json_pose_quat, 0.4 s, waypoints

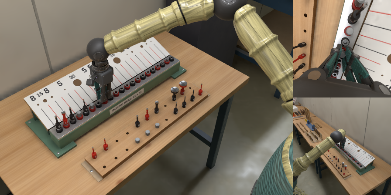R 867 -116 117, 0 1 -100, 97 -25 0, 13. Base. Camera 219 600 1043, 37 -61 -70, -85 -53 0
{"arm": {"position": [0.867, -0.116, 0.117], "rotation": [0.001, -0.789, -0.614, -0.003], "gripper": 0.013}, "base": [0.000, 0.000, 0.000]}

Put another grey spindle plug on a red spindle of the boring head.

{"arm": {"position": [0.866, -0.115, 0.107], "gripper": 0.000}}
